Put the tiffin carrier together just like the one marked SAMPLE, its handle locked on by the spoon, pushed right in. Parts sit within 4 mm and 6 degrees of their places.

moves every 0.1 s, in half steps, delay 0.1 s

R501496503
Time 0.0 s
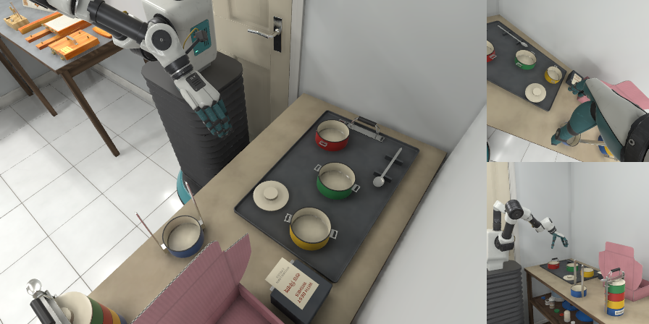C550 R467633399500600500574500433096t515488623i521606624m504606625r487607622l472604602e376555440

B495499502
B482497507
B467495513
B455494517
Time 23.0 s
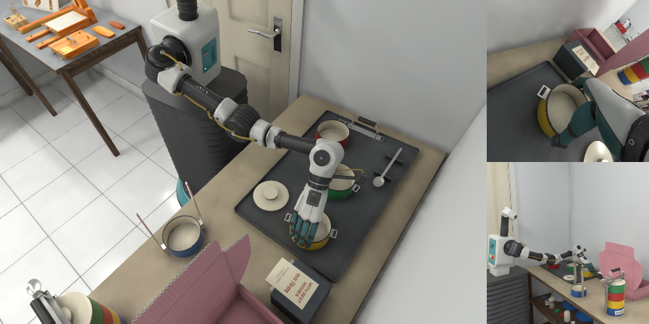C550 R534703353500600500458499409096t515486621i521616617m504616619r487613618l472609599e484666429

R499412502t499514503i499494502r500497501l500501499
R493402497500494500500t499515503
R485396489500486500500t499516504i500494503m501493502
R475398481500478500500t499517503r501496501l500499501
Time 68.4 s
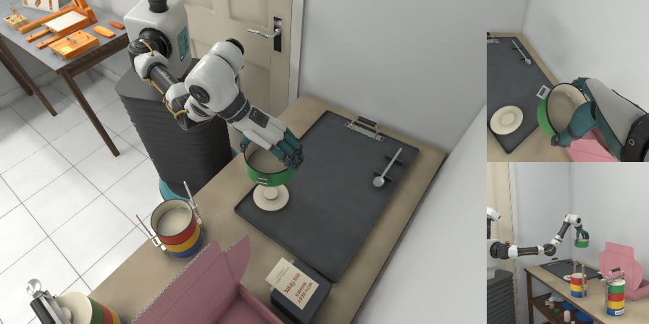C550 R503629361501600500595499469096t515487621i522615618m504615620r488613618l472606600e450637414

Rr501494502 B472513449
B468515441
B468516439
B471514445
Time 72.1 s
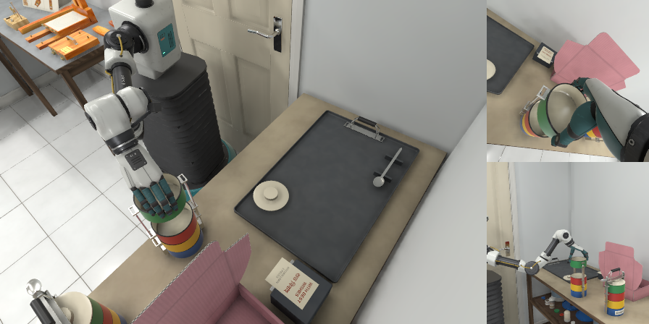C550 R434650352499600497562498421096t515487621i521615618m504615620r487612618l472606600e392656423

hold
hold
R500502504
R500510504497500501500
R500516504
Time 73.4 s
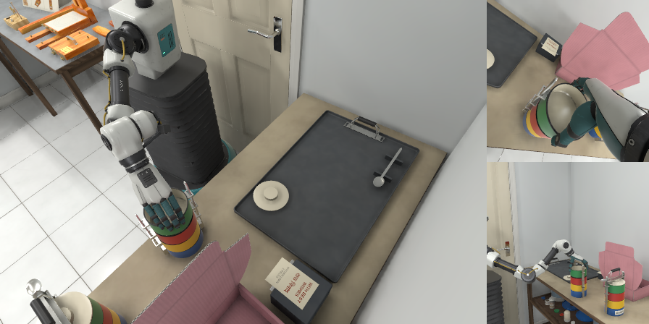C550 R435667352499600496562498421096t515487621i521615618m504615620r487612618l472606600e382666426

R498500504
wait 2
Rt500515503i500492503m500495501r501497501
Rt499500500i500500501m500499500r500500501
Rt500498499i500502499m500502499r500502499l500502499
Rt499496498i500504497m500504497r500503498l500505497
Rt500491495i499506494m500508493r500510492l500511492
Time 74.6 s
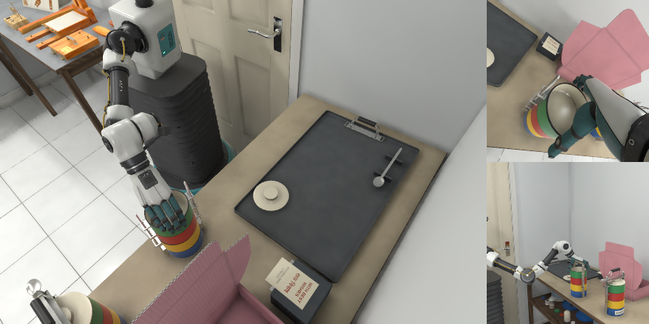C550 R434668352499600496562498421096t517471613i521625610m504625613r487623611l471618592e382667426

R500468504l499504496
R498444504
R498424504t500499499
R504408506
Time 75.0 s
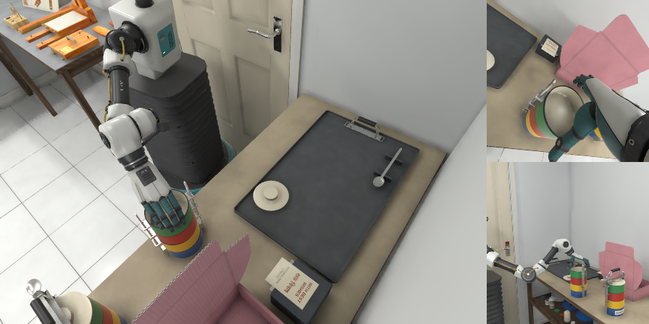C550 R434663352499600496562498421096t515468610i521626610m504626612r487627608l471621588e384664425

R515404511500498500500
R538422523500496500500
R567456537500494500500
R587484545502492501500
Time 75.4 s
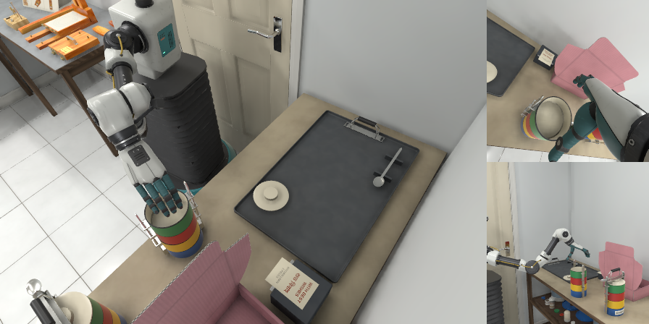C550 R438646354499600496563498422096t515467610i521626610m504626612r487627608l470622587e398654424

R593496548502492501500
R590496549500492500500
R586496547500494500500
R572496541501494498500
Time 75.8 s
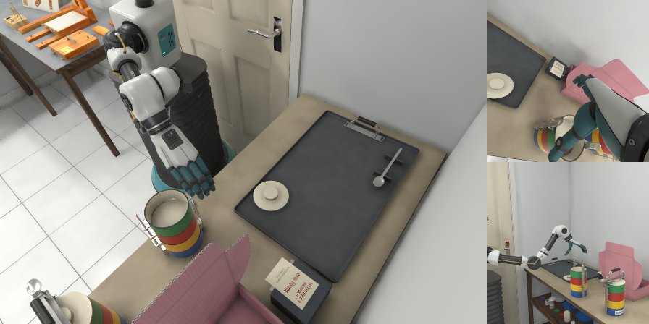C550 R457644363499600497567499426096t515467610i521626610m504626612r487627608l470622587e414652430

R554496531
R531496519500498500500
R513496510500498500500
hold
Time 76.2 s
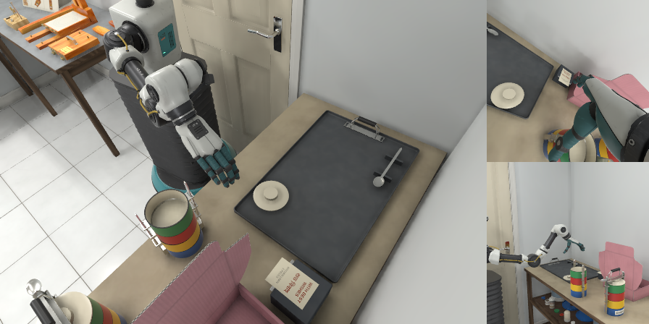C550 R469644369499600498569499428096t515467610i521626610m504626612r487627608l470622587e422651435

hold
hold
hold
Rt500502502i501497503m500499501r500498501
Rt502507506i502492507m501495505r500476508l500494506
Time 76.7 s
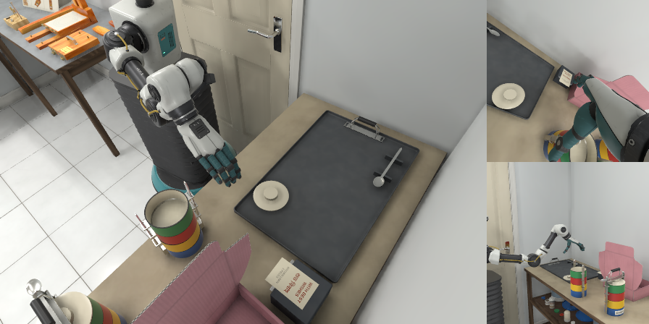C550 R469644369500600498570499428096t515467610i521626610m504626612r487627608l470622587e422651435

Rt499514510i502486511m502488509r500436500l504458519
Rt499517510i502485510m502488509r502423473l507426502
Rt501514507m502486508r503442455l508427468
Rt503508504i500492504m501490506r503475463l506459458
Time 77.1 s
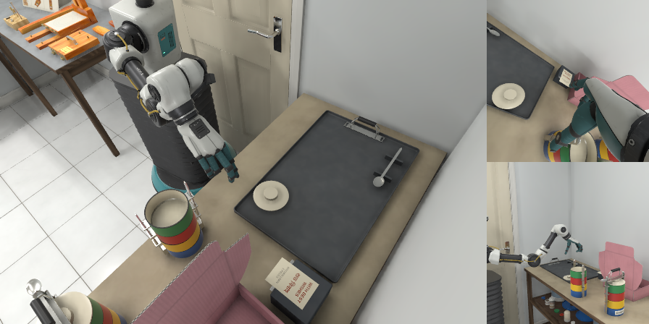C550 R469644369500600498570499428096t515482621i524612622m506615621r488553597l475562601e422651435

Rt501503502l502490470
Rt498501500i500497501m500497501r500499495l500500489
R501498503t498502501i500498501m500497500r500500498
R511512509m500498500r500500498
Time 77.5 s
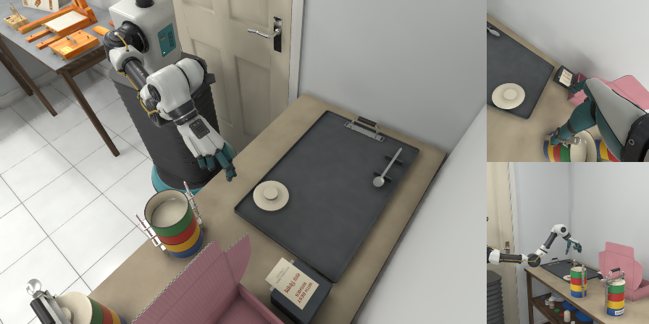C550 R469644369500600498570499428096t516487623i523604625m506606625r490540570l479539561e422651435

R523530516500498500500t500504501i500498500m500496500r500500496
R540550523502496501500t500507502m500498500l500500499
R549562527502496501500t500506501i500496500m500496500
R555570530500496500500t500506502i500497501
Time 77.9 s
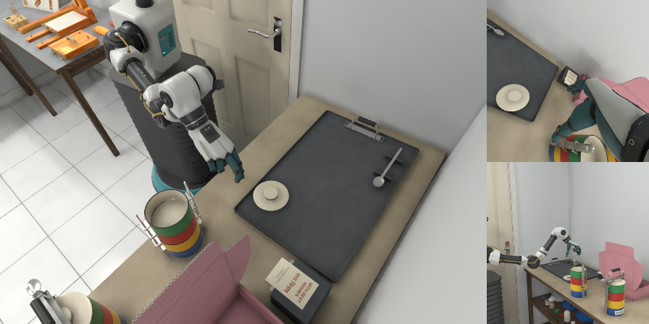C550 R476652372500600499571500429094t515493624i523601625m506603625r490540566l478539560e424655438

R557572530500496500500t500513503i500493502m500493501r500500497l501501498
R556572532501496498500t500501500i500496500m500495500r500499500l501500500
R558574533501496498500t500503498m500495500r500500501
R558576533500494500500m500496500
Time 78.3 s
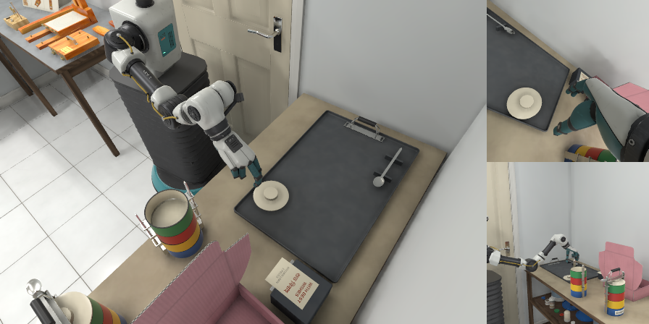C550 R487668378500600499573500431079t515501626i523595626m506596626r490540565l479539559e427663444

R557574530500494500500t499503499i501497500m500495500l500500501
R553570529500496500500i500496500m500495500
R549562527500496500500t500503500i500496500m500495500
R537548524i500496500
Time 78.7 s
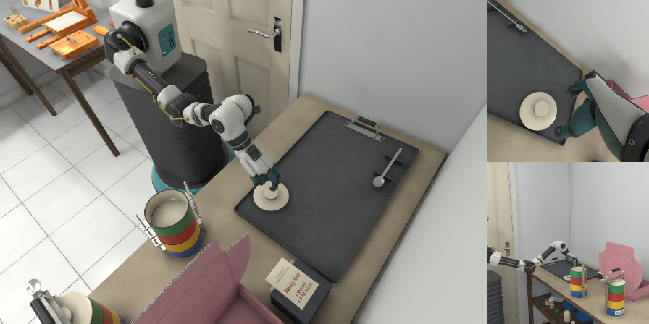C550 R499684384499600500575501434073t515503625i524592626m506591626r490540566l479539560e431668451

R525532517t500502500i500499500r500500499
R511514509t500510500i500495500m500494499r500500497l500500498
Rt500503500i500499500m500498500r500500499l500500499
Rt500498500i500499500m500501500r500500501l501500500
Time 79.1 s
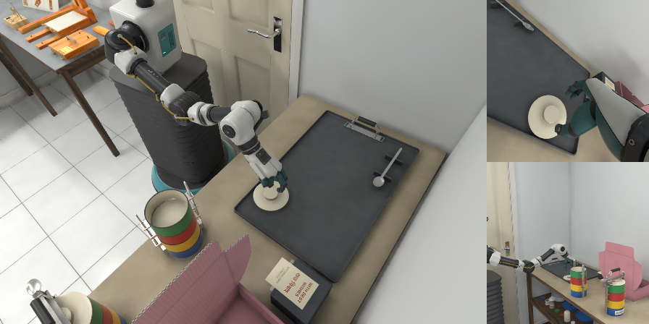C550 R504690386499600500576501435062t515509625i524588626m506586625r490540565l479539559e433669455

Rl500500501
Rr500500501
hold
hold
R500516504501498498500t500502500m500499500
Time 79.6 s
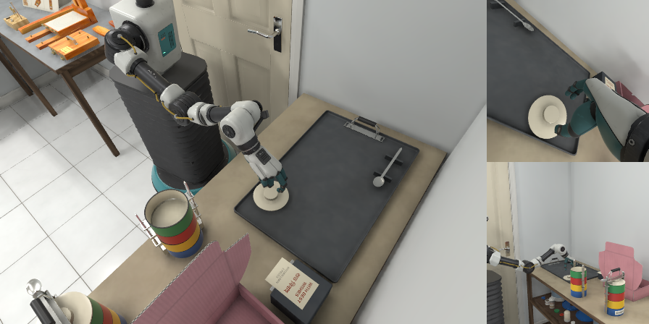C550 R504690386499600500576501435068t515505625i524588626m506588625r490540566l478539560e433669455

R500538504t501512500i500495500m500494499r500500498l501500499
R500558506t500502500i500499500m500498500r500500499l501500500
R500560506498500499500t500513499i500493500m500493499r500500498l501500498
R500552506t499497500i500499500m500500501r500500501l500500501
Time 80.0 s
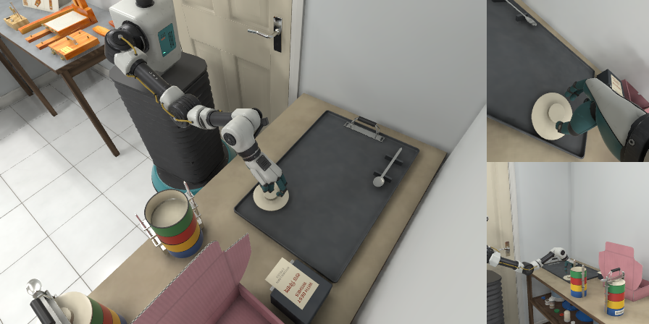C550 R504700387500600501576500436058t515511625i524586626m506584625r490540565l479539559e432672456

R498540504
R498528504t500494500l500500501
R498518504m500501500
R500506504
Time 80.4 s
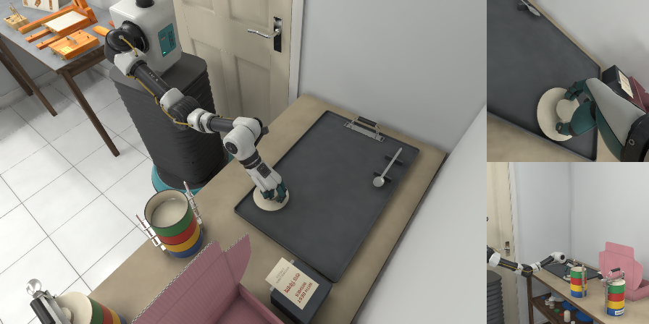C550 R504708387500600500576500436059t515510625i524584626m506584626r490540566l479539560e430676457

hold
R499500502m500501500
R499500502t500505500i500496500m500495500
hold
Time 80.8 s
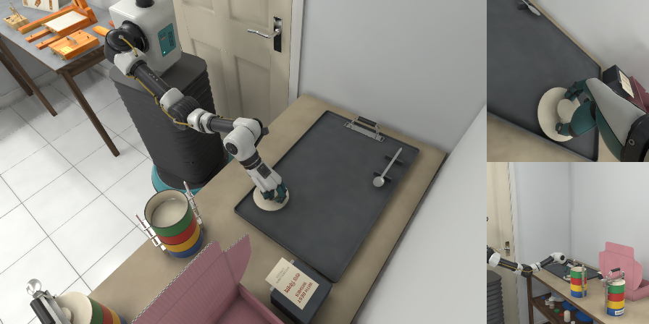C550 R504708387501600500576499435059t515509624i524584626m506584625r490540566l479539560e430676457

Ri500495500
Rt500505500i500495500m500495500
Ri500495500m500495500
Rt500504500i500495500m500495500
